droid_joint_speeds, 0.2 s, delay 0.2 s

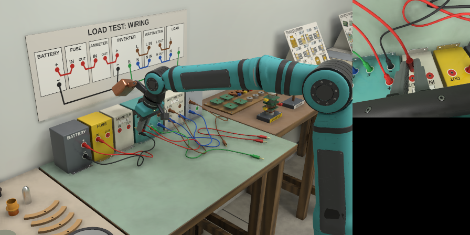R joints 7 5 99 -2 52 5, 791 -93 112, 40 -7 -91, 19 98 1, 11. Camera 106 1005 742, 40 -82 -42, -90 -44 0

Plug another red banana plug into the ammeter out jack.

[0.00, 0.00, 0.00, 0.00, 0.00, 0.00, 1.00]
